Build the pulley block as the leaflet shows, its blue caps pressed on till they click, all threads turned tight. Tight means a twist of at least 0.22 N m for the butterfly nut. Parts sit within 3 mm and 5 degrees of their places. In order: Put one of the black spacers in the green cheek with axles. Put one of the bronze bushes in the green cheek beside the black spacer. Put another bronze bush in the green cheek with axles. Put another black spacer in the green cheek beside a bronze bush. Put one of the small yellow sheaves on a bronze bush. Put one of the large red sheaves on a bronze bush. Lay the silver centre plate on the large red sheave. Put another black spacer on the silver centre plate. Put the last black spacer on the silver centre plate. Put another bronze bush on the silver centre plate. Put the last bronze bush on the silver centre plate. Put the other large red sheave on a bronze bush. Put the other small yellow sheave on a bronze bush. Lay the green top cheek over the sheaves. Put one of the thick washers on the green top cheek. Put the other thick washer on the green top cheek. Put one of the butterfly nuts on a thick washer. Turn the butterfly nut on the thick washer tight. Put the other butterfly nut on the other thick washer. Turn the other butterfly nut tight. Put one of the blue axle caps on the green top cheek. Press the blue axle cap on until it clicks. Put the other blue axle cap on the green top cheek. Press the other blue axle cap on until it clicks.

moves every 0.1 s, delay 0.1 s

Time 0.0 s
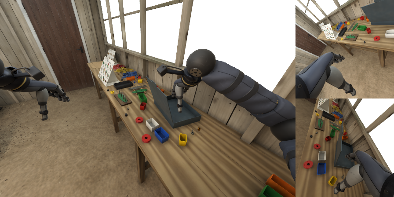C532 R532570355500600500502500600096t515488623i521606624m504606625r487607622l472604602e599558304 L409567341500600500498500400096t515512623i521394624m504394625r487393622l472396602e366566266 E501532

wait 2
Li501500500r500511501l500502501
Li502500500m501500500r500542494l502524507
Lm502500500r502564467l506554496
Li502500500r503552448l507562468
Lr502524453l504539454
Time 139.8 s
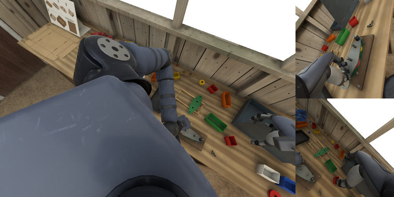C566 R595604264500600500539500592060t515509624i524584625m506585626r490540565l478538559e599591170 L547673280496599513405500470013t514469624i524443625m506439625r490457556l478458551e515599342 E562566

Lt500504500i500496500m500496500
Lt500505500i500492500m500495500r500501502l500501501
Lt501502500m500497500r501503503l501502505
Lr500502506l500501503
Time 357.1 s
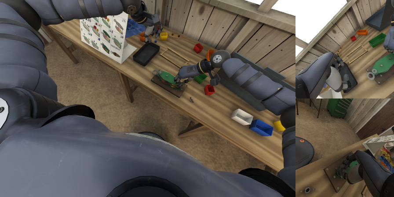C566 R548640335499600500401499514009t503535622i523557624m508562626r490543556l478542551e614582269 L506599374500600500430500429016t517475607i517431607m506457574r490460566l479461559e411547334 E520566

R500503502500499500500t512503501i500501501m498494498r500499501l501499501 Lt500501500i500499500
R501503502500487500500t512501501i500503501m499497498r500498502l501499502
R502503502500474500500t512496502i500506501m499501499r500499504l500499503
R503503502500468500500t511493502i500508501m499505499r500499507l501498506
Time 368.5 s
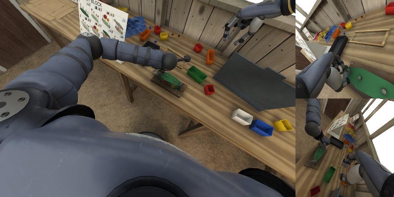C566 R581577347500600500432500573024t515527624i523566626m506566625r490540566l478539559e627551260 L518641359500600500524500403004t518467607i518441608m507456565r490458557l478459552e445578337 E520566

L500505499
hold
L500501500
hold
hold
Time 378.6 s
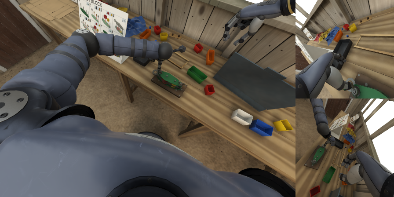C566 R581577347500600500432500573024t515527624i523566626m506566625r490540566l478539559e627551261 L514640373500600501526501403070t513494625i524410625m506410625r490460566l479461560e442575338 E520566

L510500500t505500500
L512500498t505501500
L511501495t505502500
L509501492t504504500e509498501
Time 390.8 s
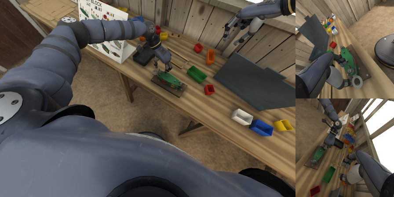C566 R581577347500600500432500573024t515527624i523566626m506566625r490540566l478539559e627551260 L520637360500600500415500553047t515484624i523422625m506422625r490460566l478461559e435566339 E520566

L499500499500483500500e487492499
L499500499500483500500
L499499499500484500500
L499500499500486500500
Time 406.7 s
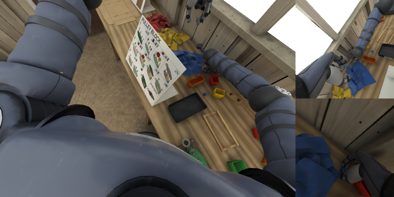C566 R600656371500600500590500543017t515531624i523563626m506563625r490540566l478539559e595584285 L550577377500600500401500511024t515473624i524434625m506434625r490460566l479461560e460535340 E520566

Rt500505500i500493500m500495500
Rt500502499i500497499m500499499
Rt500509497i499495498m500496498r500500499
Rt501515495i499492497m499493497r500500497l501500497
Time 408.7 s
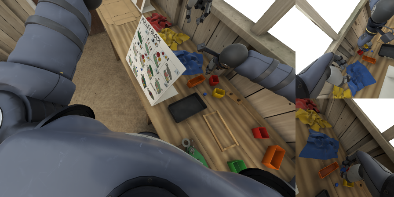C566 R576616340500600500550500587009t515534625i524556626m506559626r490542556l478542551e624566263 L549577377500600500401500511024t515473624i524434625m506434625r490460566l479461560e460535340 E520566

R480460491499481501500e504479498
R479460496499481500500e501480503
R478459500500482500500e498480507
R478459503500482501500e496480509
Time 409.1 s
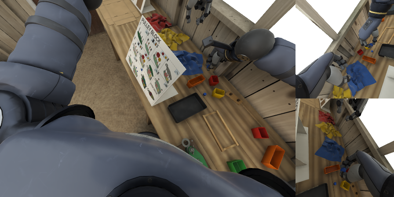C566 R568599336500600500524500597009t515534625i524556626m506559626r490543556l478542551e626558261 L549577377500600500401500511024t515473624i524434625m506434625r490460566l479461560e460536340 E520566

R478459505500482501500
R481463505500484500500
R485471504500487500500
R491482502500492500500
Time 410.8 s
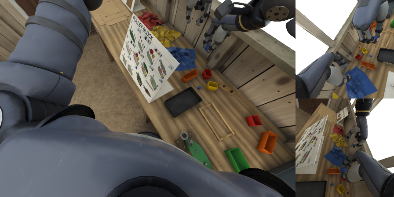C566 R557578338500600500491500600009t515534625i524556626m506559626r490543556l478542551e623549270 L550578377500600500401500511024t515473624i524434625m506434625r490460566l479461560e458536340 E520566

R500499498 B467502434
B464502429
R499499498 L499499499 B462503426
B461503422
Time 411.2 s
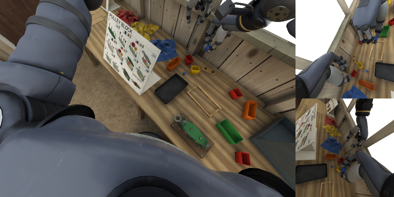C566 R557578338500600500491500600009t515534625i524556626m506559626r490543556l478542551e622549272 L550578377500600500401500511024t515473624i524434625m506434625r490460566l479461560e458536340 E520566

B460503421
L500500499 B461503423
B463503426
B465502431
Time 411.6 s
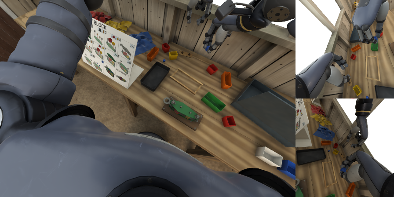C566 R557578338499600500491500600009t515534625i524556626m506559626r490543556l478542551e622549272 L550577377500600500401500511024t515473624i524434625m506434625r490460566l479461560e457536341 E520566

B468502438
B472502445
L498500501 B477501454
R499500502 B482501465
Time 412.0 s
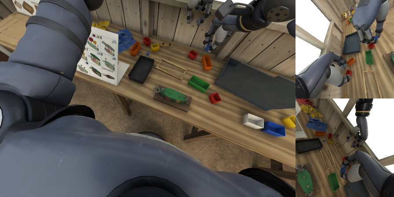C566 R557578338500600500491500600009t515534625i524556626m506559625r490543556l478542551e623549270 L550577377500600501401500511024t515473624i524434625m506434625r490460566l479461560e459536341 E520566

B487501475
R498501503 L498501503 B493501486
R498501502 L498501503
hold
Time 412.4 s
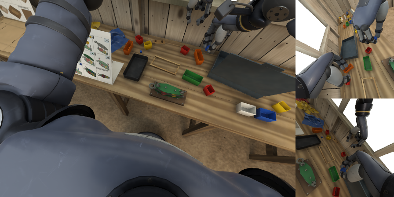C566 R557577338500600501491499600009t515534625i524556626m506559625r490543556l478542551e623549268 L550577377500600501401500511024t515473624i524434625m506434625r490460566l479461560e460536341 E520566

hold
hold
hold
L500499498
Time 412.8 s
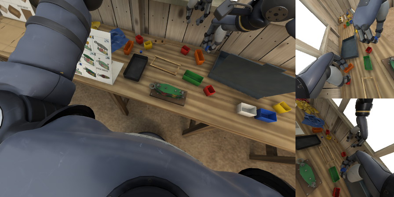C566 R556578338500600500491500600009t515534625i524556626m506559625r490543556l478542551e623549267 L550578377500600500401500511024t515473624i524434625m506434625r490460566l479461560e460536340 E520566

hold
R500500501
hold
hold
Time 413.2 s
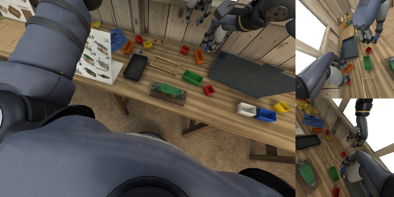C566 R557578338500600500491500600009t515534625i524556626m506559626r490543556l478542551e623549267 L550578377500600500401500511024t515473624i524434625m506434625r490460566l479461560e460536340 E520566

R494508494500499500500 L491507499500496500500t500502500i500498500m500498500 B500500500
R488517489500498500500 L481515498500492500500
R481528484500496500500 L470524497500487500500
R477535481500496500500 L462530496500484500500
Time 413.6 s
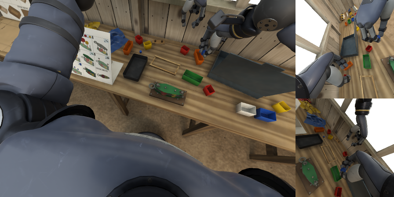C566 R553583335500600500489500599009t515534625i524556626m506559626r490543556l478542551e622551267 L544582377500600501400500503027t515474624i524432625m506432625r490460566l479461560e454536341 E520566

R479542482500496500500 L459534495500482500500e450501497
R482546486500497500500 L460534495500482500500e455498494
R486548491500498500500 L461534495500482500500e460497492
R488549495 L460534496499482500500e464497491
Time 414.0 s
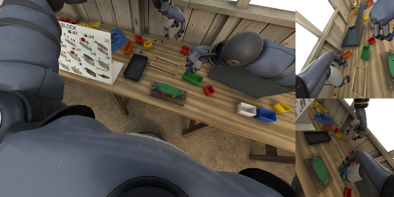C566 R545601328500600500483500599009t515534625i524556626m506559626r490543556l478542551e622560267 L527596375500600501403500476028t515475624i524432625m506432625r490460566l479461560e434537340 E520566

R489547497500499500500 L460534497499481500500e466499490
R491544498 L459534497500481500500e472502491
R493540498 L460535498500482500500
R495536498 L461534499500482500500
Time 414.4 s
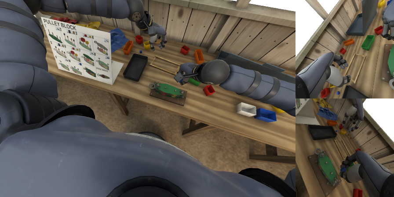C566 R541621327500600500482500598009t515534625i524556626m506559625r490543556l478542551e619571268 L510611374500600500413500451028t515475624i524432625m506432625r490460566l479461560e419537336 E520566

R498530499e495514498 L462535501500481500500
R499524500 L464535504500481500500
R499513500 L469531510500481500500
R500505500 L476525516500482500500
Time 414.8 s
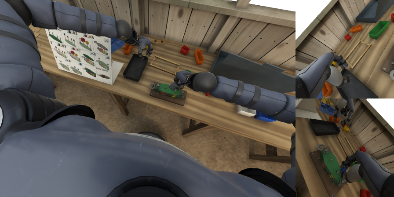C566 R539633327500600500482500598009t515534625i524556626m506559625r490543556l478542551e617578267 L494626375500600500430500429028t515475624i524432625m506432625r490460566l479461560e409543332 E520566

L484519522500482500500
L489515526500481501500
L494511529500481501500e515507508
L496509530500482500500e518505509
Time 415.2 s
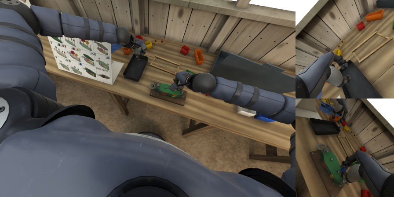C566 R540633327500600500482500598009t515534625i524556626m506559625r490543556l478542551e617579266 L487634385500600500452500412028t515475624i524432625m506432625r490460566l479461560e408550332 E520566

L498507531500482500500
L498506531500482500500
L500504532501482500500
L500505533501481501500
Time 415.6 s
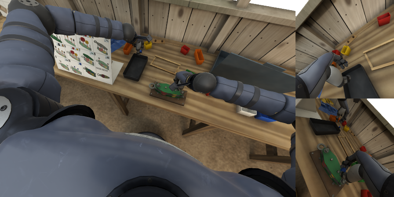C566 R540633327500600500482500598009t515534625i524556626m506559625r490543556l478542551e617579266 L486637398500600499477499403028t515475624i524432625m506432625r490460566l479461560e417552336 E520566

L501505533501481500500
L500506532500482500500
L500510531500483500500e535511507
L500516528501485500500
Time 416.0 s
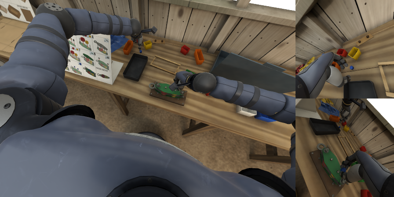C566 R540633327500600500482500598009t515534625i524556626m506559625r490543556l478542551e617579266 L486639412500600499505499400028t515475624i524432625m506432625r490460566l479461560e429557340 E520566

L500521518501490501500
L500522508501495501500
L500513503501498500500
hold
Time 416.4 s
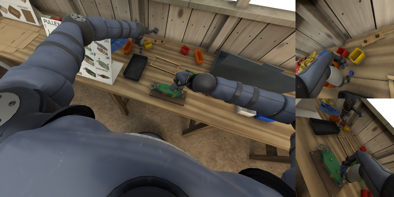C566 R539634327500600500482500598009t515534625i524556626m506559625r490543556l478542551e617579266 L486649419500600500518500402028t515475624i524432625m506432625r490460566l479461560e441564340 E520566

hold
L500500499
hold
hold
R499507499 L500508499
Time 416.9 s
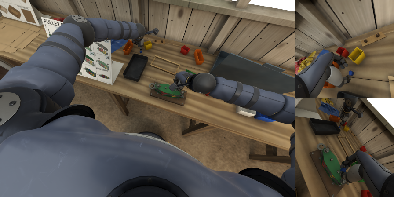C566 R539633327500600500482500598009t515534625i524556626m506559625r490543556l478542551e617579266 L486649419500600500518500402028t515475624i524432625m506432625r490460566l479461560e441565340 E520566

R498513499 L500516499
R498514499 L500520499
R499512500 L500517500500500500500
R500511500 L500510499
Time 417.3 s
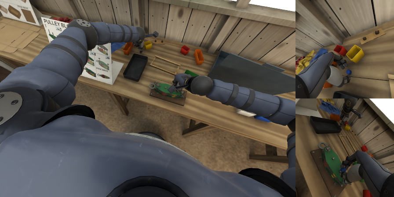C566 R539638327500600500482500598009t515534625i524556626m506559625r490543556l478542551e616581266 L486654419500600500518500402028t515475624i524432625m506432625r490460566l479461560e443569340 E520566

R500509499 L500503500
R500505499
hold
hold
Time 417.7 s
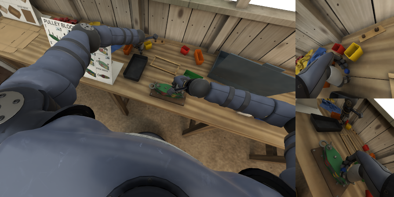C566 R539641326500600500482500598009t515534625i524556626m506559625r490543556l478542551e616583265 L486657419500600500518500402028t515475624i524432625m506432625r490460566l479461560e444571339 E520566

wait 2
Rt500508498i499496499m500496499
R500500500t500499500i500499500m500499500
Rt500498500i500501500m500501500
Rt500498500i500503500m500503500
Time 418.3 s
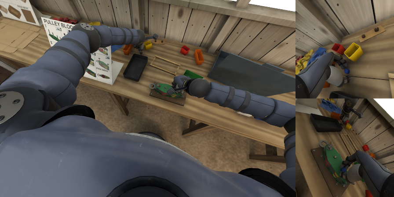C566 R539641327500600500482500598011t515532625i524557626m506560626r490543556l478542551e616583265 L486657419500600500518500402028t515475624i524432625m506432625r490460566l479461560e444571339 E520566

Rt500497500i500504500m500504500
Rt500497500i500504500m500504500
Rt500498500i500504500m500502500r500499501l500499501
Rm500500499r500499502l501497503
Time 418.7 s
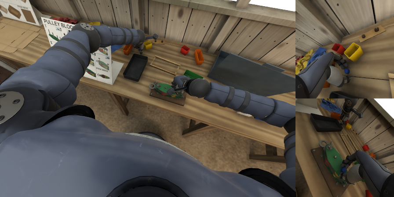C566 R539641326500600500482500598019t515529625i524561626m506564626r490543556l478542551e616583265 L486657419500600500518500402028t515475624i524432625m506432625r490460566l479461560e444571339 E520566

Rt500501500r500498506l500499504
Rm501499500r500499504l501498504
R500497500r500499507l501499505
R500493500t500501499l501499504
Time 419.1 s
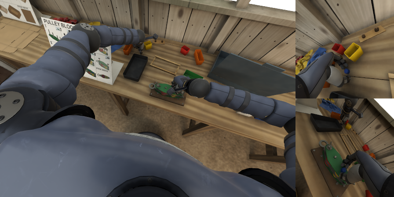C566 R539641326500600500482500598019t515530625i524563626m506564625r490541561l478540555e616583265 L486657419500600500518500402028t515475624i524432625m506432625r490460566l479461560e444571339 E520566

R501491501r500499504l500500504
R501490501r500500502l500500502
R500492500
R500496500
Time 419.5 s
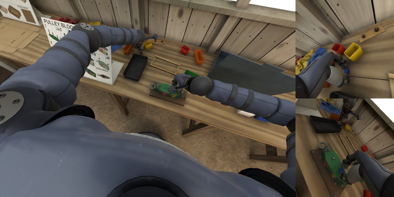C566 R539637327500600500482500598018t515531624i524563626m507563626r490540566l479539560e616581266 L486657419500600500518500402028t515475624i524432625m506432625r490460566l479461560e444571339 E520566

hold
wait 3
Rt500504501i500493500m500494500
R500500500
Rt500504500i500493499m500494499
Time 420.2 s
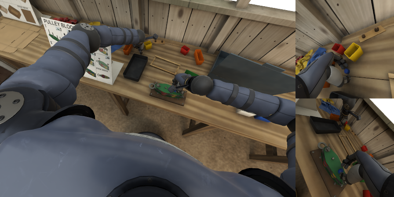C566 R539637327500600500482500598016t515531624i524562626m507562626r490540566l479539560e616581266 L486657419500600500518500402028t515475624i524432625m506432625r490460566l479461560e444571339 E520566

Rt500506499i500492499m500494499
R500501500t500506500m500494500
hold
R500501500t500504500m500496500
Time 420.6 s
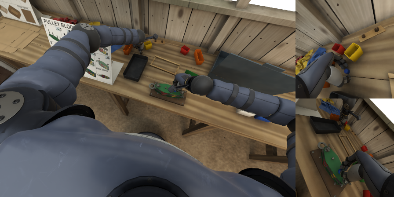C566 R539637327500600500482500598001t515537624i524552625m507554625r490540566l479539560e616581266 L486657419500600500518500402028t515475624i524432625m506432625r490460566l479461560e444571339 E520566

R500501500i500499500m500498499
Rt500505498i499497499m499497498r500500498l500500498
R500502499m499497499r500500497
R500503500l501500497
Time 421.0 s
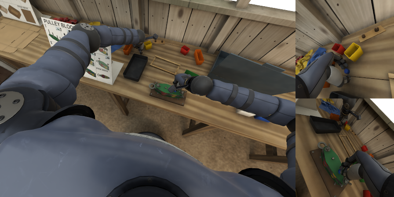C566 R539638327500600500482500598000t515540625i524551625m506551625r490540566l479539559e616582266 L486657419500600500518500402028t515475624i524432625m506432625r490460566l479461560e444571339 E520566

R500505500m500498500r500500497l501501498e499499502
R500507499l501501498
R500509499r500501498 L500500500
R500511499
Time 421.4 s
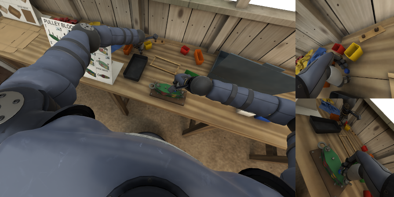C566 R539638327500600501482499598000t515540624i523549625m506547623r490540562l479540556e616581266 L486657419500600500518500402028t515475624i524432625m506432625r490460566l479461560e444571340 E520566

R500512499l500500499
R500513499
R500514499
hold
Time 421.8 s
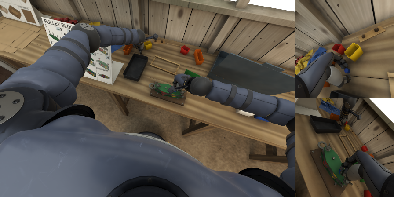C566 R539639328500600501482499598000t515539624i523550625m506546623r490541561l479540555e616582267 L486656419500600500518500402028t515475624i524432625m506432625r490460566l479461560e444571340 E520566

hold
R501508499t501505499i500499500m501504502
R501503499t501499500i501505501m501509503r500500502l500500502
R500501499t500493500i501512501m501515503r499500503l500500503
R500500499t500490500i501514501m501516503l500500503
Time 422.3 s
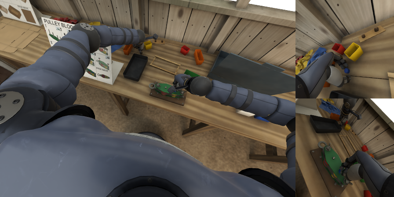C566 R539639327500600500482500598000t515540624i524550625m506548623r490541561l479540555e616582266 L486657419500600500518500402028t515475624i524432625m506432625r490460566l479461560e444571340 E520566

R500503498t500489501i500510500m500516503r500500502
R500506499t500494500m500512502r500500502l500500502
R500506500t500499500m500503500
R500505500m500498500r500499501
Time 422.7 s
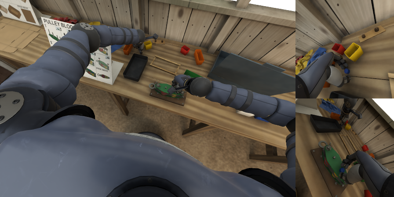C566 R539640327500600500482500598020t515530625i524563626m506565626r490541565l478540558e616582266 L486657419500600500518500402028t515475624i524432625m506432625r490460566l479461560e444571339 E520566

R500504500r500499501l501499501
hold
hold
hold
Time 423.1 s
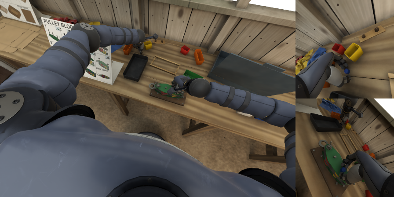C566 R539641327500600500482500598018t515530624i524564626m506563626r490540566l479539560e616583265 L486657419500600500518500402028t515475624i524432625m506432625r490460566l479461560e444571339 E520566

hold
Rt500505500i500494500m500494500
hold
Ri500494500m500494500
Rt500499500i499494500m500500499
Rt500504499i499498499m500497498
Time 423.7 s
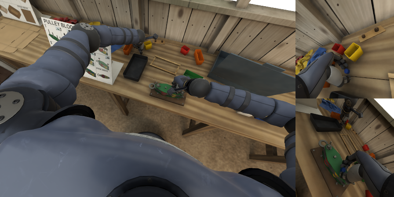C566 R539641327500600500482500598012t515532625i524558626m507560627r490540566l479539560e616583265 L486657419500600500518500402028t515475624i524432625m506432625r490460566l479461560e444571339 E520566

Rt500507498i499498499m500496498r500500498l500500498
R500500499r500500497l500500497
R500498499
R500497499t500505499r500500497l501500498
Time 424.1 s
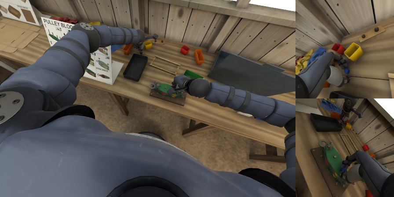C566 R539641327500600500482500598011t515533625i524558626m507560626r490540564l479539558e616583265 L486657419500600500518500402028t515475624i524432625m506432625r490460566l479461560e444571339 E520566

R500496500r500501498l501501498
R500496500i499497499r500501498
hold
hold
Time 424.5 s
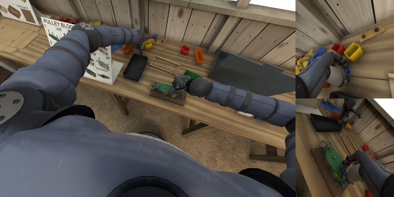C566 R539640326500600500482500598012t515533625i524558626m507560626r490541562l479540556e616583265 L486657419500600500518500402028t515475624i524432625m506432625r490460566l479461560e444571339 E520566

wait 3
Rt500503499i500499499m500498499 Lt500495500i500504500m500504500
Rt500501500i500501500m500501500
Rt500498500i500502500m500502500 Lt500495500m500504500
Rt500497500i500503500m500503500 Lt500496500i500504500m500504500
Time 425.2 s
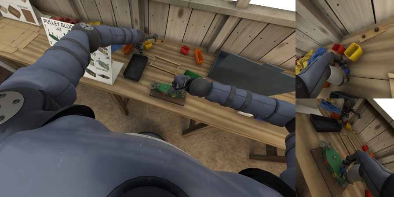C566 R539640327500600500482500598013t515532625i524559626m507561626r490541561l479540556e616583265 L486657419500600500518500402021t515471624i524435625m506435625r490460566l479461560e444571339 E520566

Rt500496500i500504500m500504500 Lt500496500m500504500
Rt500495500i500507500m500506500r500500501l500500501 Lt500496500i500504500m500504500
Rt500497500i500505500m500504500r500500502l500500502 Lt500496500i500504500m500504500
Rm500502499r500499503l500499502 Lt500501500i500504500m500504500
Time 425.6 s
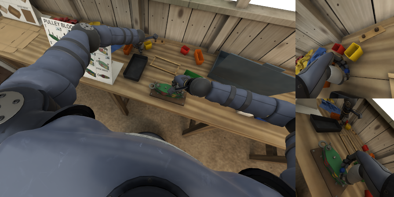C566 R539640327500600500482500598023t515527625i524565626m507566626r490541562l479540556e616583265 L486657419500600500518500402013t515467624i524438625m506439625r490460566l479461560e444571339 E520566

Rm499500499r500500502l500499502 Lt500497499i499500500m500501500
Rr500500502l500500502 Lt501491497i499502499m500502498r500500498l500500498
Rt500501500m500499500r500500502l500500502 Lt501484495i499504498m500504497r500500497
Li499506498m500505497l501500497
